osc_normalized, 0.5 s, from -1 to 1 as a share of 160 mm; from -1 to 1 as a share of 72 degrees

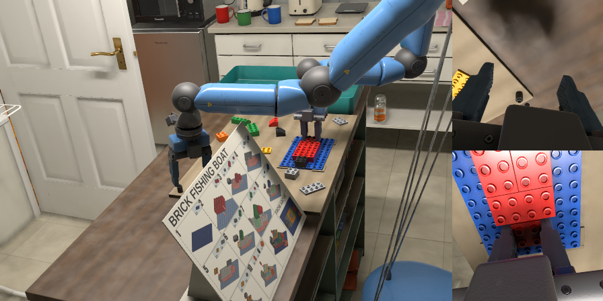R 400 -68 900, 0 1 -100, 99 -13 0, 31. L 674 297 972, 10 2 -100, 79 61 9, 78. Base. Camera 228 1400 1657, 26 -85 -46, -96 -24 -11

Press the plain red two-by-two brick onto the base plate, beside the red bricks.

[-0.004, -0.003, -0.034, 0.000, 0.000, 0.000, 1.00, 0.000, 0.000, 0.000, 0.000, 0.000, 0.000, -0.65, 0.000, 0.000, 0.000]
